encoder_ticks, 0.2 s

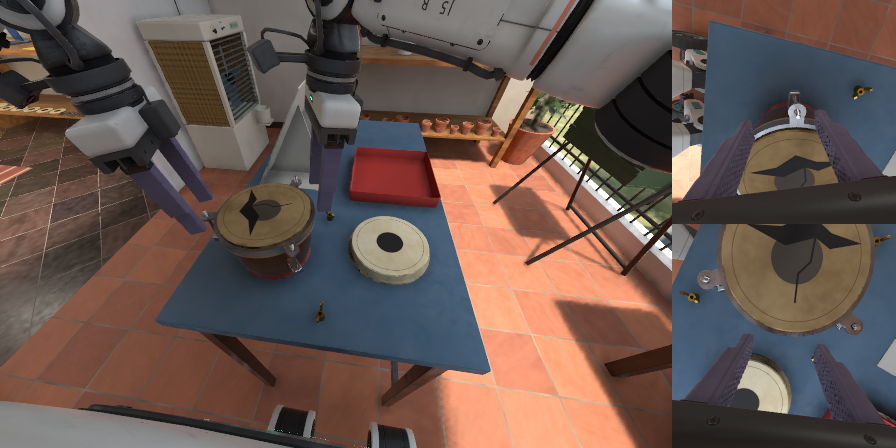R joints 110 -3 -91 61 -66 92 -47, 471 86 154, -5 13 -99, 93 38 0, 70. L joints 135 64 -115 113 -64 91 -21, 393 277 153, 5 -12 -99, 93 37 0, 70. Torso joints 215. Base. Head 8 46. Camera 150 11 405, 69 10 -72, 14 -99 0
3297,2018,1010,2744,1299,3096,1516,70,3582,2775,742,3335,1325,3079,1807,70,215,0,0,2048,2139,2572

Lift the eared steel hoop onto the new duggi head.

3285,2023,1004,2762,1291,3080,1524,70,3568,2787,738,3349,1311,3061,1807,70,215,0,0,2048,2140,2571
